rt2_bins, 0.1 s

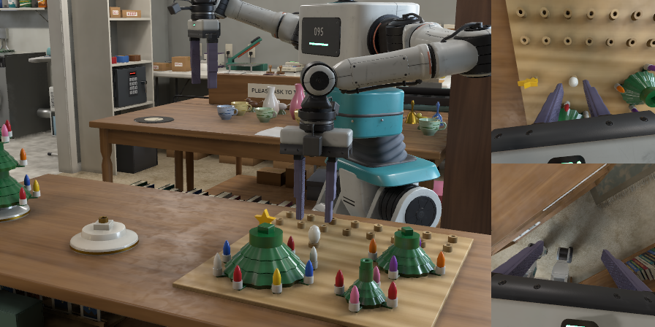R 404 -176 1032, 0 0 -100, 0 -100 0, 128. L 394 445 835, 0 0 -100, -76 64 0, 44. Base. Camera 955 1465 1203, -37 -90 -23, -92 38 0

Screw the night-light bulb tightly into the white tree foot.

0 128 128 128 128 128 128 0 128 128 124 128 128 128 168 128 128 128
